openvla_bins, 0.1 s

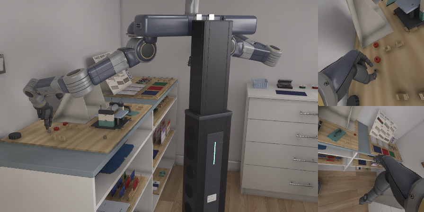R 235 -226 1881, -1 96 26, -74 -18 65, 96, tips 15 -25 115, 21 119 116, 4 119 117, -13 120 113, -28 116 93. L -532 93 1571, -1 96 27, 4 27 -96, 12, tips 15 -27 124, 15 -66 126, 7 -43 74, -10 -41 66, -22 -39 60. Base. Camera 569, 1 -96 -27

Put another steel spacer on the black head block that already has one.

128 128 128 128 128 128 255 128 128 128 128 128 128 128 128 128 128 128 128 128 128 128 128 133 129 128 128 128 16 128 126 128 128 130 128 128 128 128 128 128 128 128 128 128 128 128 128
